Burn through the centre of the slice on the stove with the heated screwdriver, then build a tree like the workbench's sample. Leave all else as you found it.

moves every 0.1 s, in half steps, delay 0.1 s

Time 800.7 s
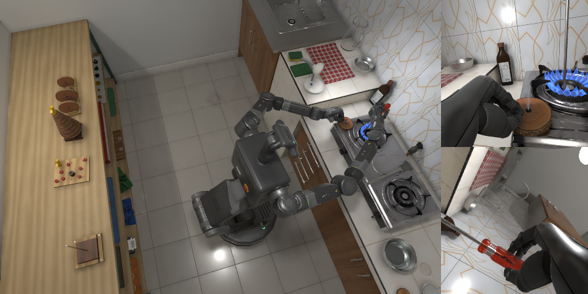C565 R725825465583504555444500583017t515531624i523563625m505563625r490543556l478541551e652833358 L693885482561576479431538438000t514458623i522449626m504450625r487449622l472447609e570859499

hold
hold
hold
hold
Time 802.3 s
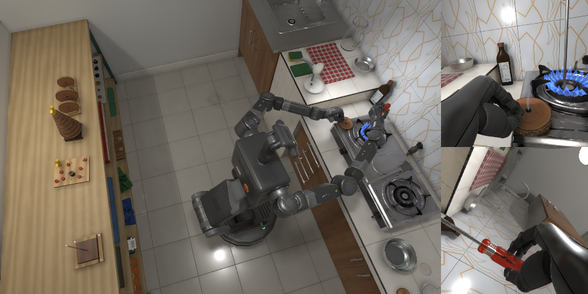C565 R725825465583504555444500583017t515531624i523563625m505563625r490543556l478541551e652833358 L693885482561576479431538438000t514458623i522449626m504450625r487449622l472447609e570859499

hold
hold
hold
hold
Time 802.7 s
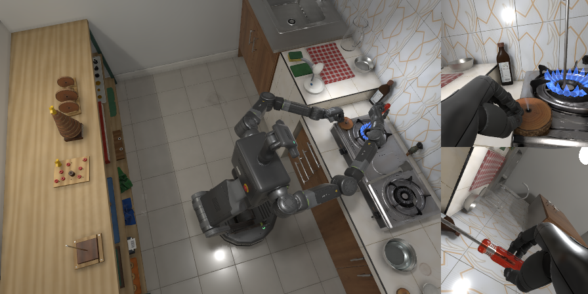C565 R725825465583504555444500583017t515531624i523563625m505563625r490543556l478541551e652833358 L693885482561576479431538438000t514458623i522449626m504450625r487449622l472447609e570859499

hold
hold
hold
hold
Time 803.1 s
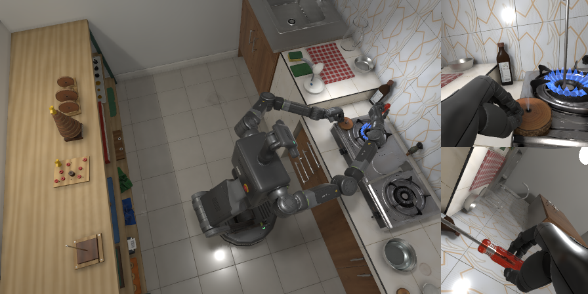C565 R725825465583504555444500583017t515531624i523563625m505563625r490543556l478541551e652833358 L693885482561576479431538438000t514458623i522449626m504450625r487449622l472447609e570859499

hold
hold
hold
hold
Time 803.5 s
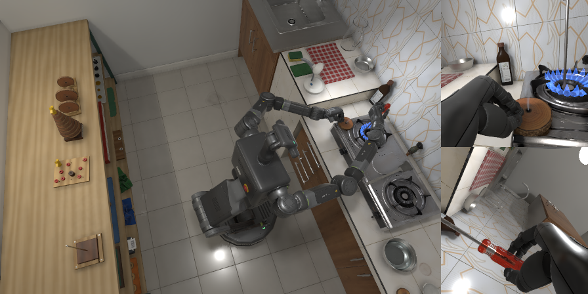C565 R725825465583504555444500583017t515531624i523563625m505563625r490543556l478541551e652833358 L693885482561576479431538438000t514458623i522449626m504450625r487449622l472447609e570859499

hold
hold
hold
hold
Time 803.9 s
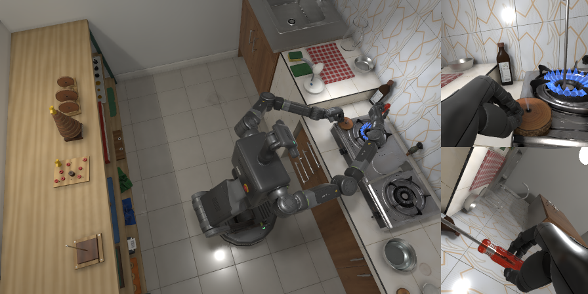C565 R725825465583504555444500583017t515531624i523563625m505563625r490543556l478541551e652833358 L693885482561576479431538438000t514458623i522449626m504450625r487449622l472447609e570859499

hold
hold
hold
hold
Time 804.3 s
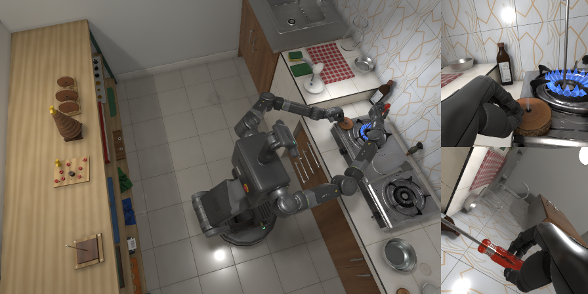C565 R725825465583504555444500583017t515531624i523563625m505563625r490543556l478541551e652833358 L693885482561576479431538438000t514458623i522449626m504450625r487449622l472447609e570859499

hold
hold
hold
hold
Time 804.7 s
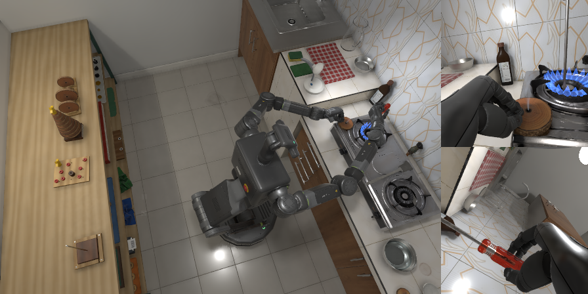C565 R725825465583504555444500583017t515531624i523563625m505563625r490543556l478541551e652833358 L693885482561576479431538438000t514458623i522449626m504450625r487449622l472447609e570859499

hold
hold
hold
hold
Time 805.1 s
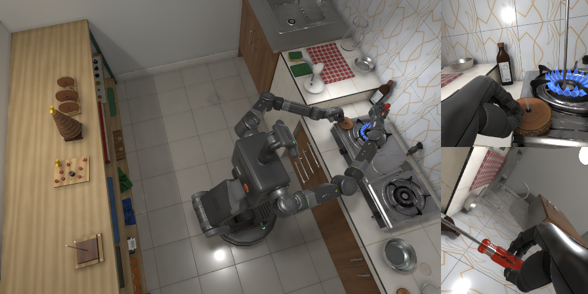C565 R725825465583504555444500583017t515531624i523563625m505563625r490543556l478541551e652833358 L693885482561576479431538438000t514458623i522449626m504450625r487449622l472447609e570859499

hold
hold
hold
hold
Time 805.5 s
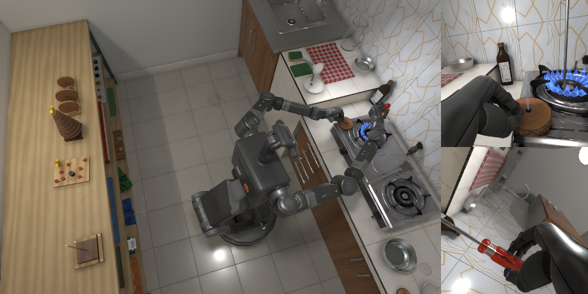C565 R725825465583504555444500583017t515531624i523563625m505563625r490543556l478541551e652833358 L693885482561576479431538438000t514458623i522449626m504450625r487449622l472447609e570859499

hold
hold
hold
hold
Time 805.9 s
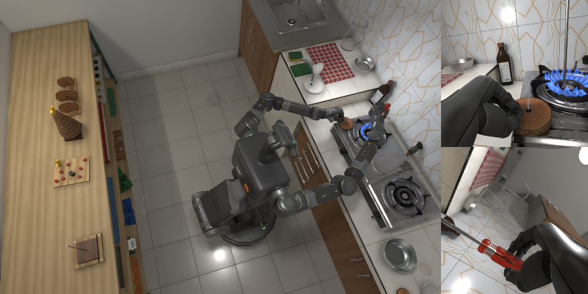C565 R725825465583504555444500583017t515531624i523563625m505563625r490543556l478541551e652833358 L693885482561576479431538438000t514458623i522449626m504450625r487449622l472447609e570859499

hold
hold
hold
hold
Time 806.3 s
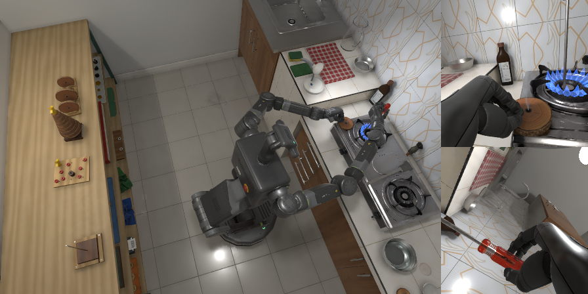C565 R725825465583504555444500583017t515531624i523563625m505563625r490543556l478541551e652833358 L693885482561576479431538438000t514458623i522449626m504450625r487449622l472447609e570859499

hold
hold
hold
hold
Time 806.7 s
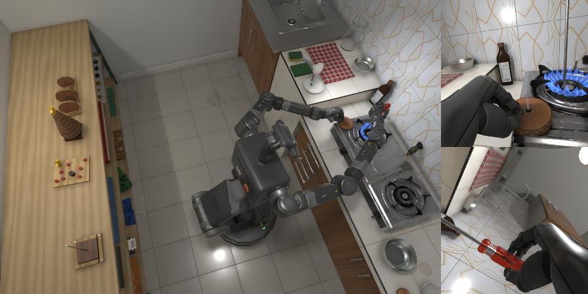C565 R725825465583504555444500583017t515531624i523563625m505563625r490543556l478541551e652833358 L693885482561576479431538438000t514458623i522449626m504450625r487449622l472447609e570859499

hold
hold
hold
hold
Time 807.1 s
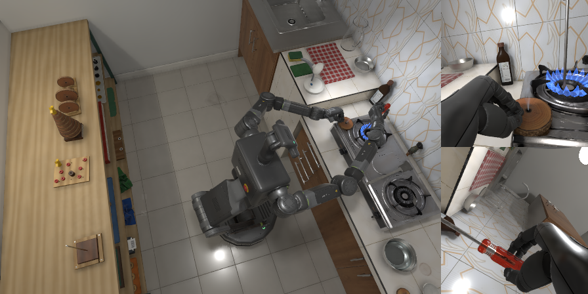C565 R725825465583504555444500583017t515531624i523563625m505563625r490543556l478541551e652833358 L693885482561576479431538438000t514458623i522449626m504450625r487449622l472447609e570859499

hold
hold
hold
hold
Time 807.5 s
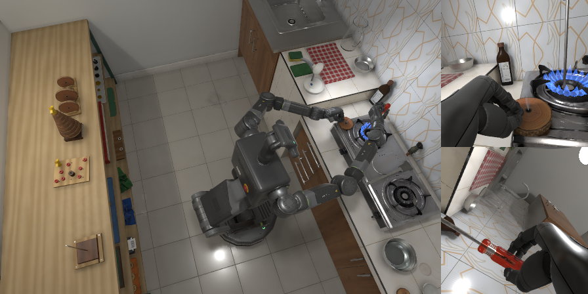C565 R725825465583504555444500583017t515531624i523563625m505563625r490543556l478541551e652833358 L693885482561576479431538438000t514458623i522449626m504450625r487449622l472447609e570859499

hold
Rt503524491m500487494
hold
hold
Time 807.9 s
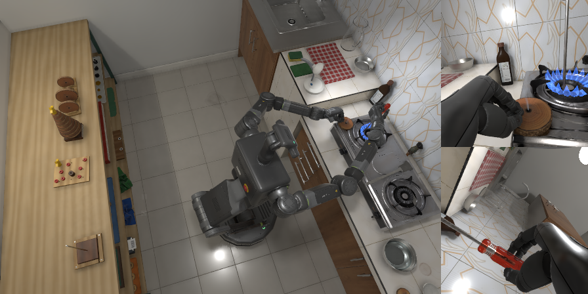C565 R725825465583504555444500583017t515530624i523563625m505563625r490543556l478541551e652833358 L693885482561576479431538438000t514458623i522449626m504450625r487449622l472447609e570859499

hold
hold
hold
hold
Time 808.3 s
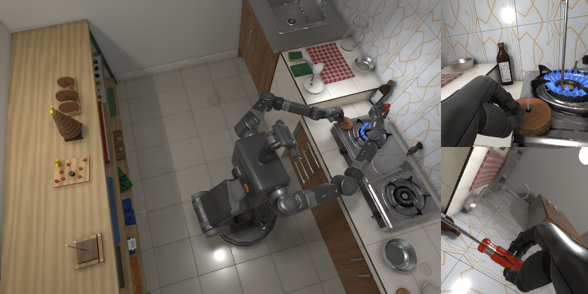C565 R725825465583504555444500583017t515530624i523563625m505563625r490543556l478541551e652833358 L693885482561576479431538438000t514458623i522449626m504450625r487449622l472447609e570859499

hold
hold
hold
hold
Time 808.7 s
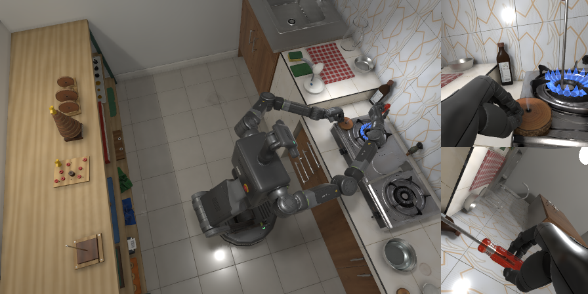C565 R725825465583504555444500583017t515530624i523563625m505563625r490543556l478541551e652833358 L693885482561576479431538438000t514458623i522449626m504450625r487449622l472447609e570859499

hold
hold
hold
hold
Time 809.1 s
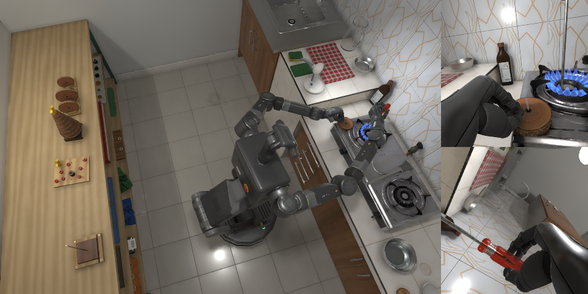C565 R725825465583504555444500583017t515530624i523563625m505563625r490543556l478541551e652833358 L693885482561576479431538438000t514458623i522449626m504450625r487449622l472447609e570859499

Rt501525491
hold
hold
hold
